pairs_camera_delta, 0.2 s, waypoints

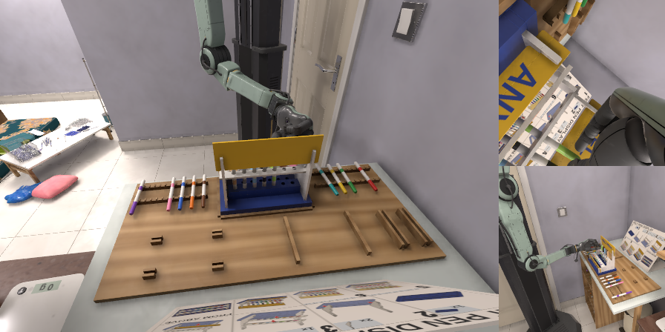R 74 -45 575, -58 46 -68, 82 28 -50, 3, tips 20 39 149, 21 73 151, 8 50 83, -13 49 76. Base. Camera 489, -1 -79 -62

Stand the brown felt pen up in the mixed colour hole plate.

position x=-1 y=-12 z=+10 rotation rx=+5.0 ry=+0.5 rz=-0.7 thumb thumb_x=+0 thumb_y=+1 thumb_z=-1 index index_x=+0 index_y=+0 index_z=+0 middle middle_x=+0 middle_y=+0 middle_z=+2 ring ring_x=-1 ring_y=-1 ring_z=+2 | base forward=+0 left=+0 turn_left=+0.0
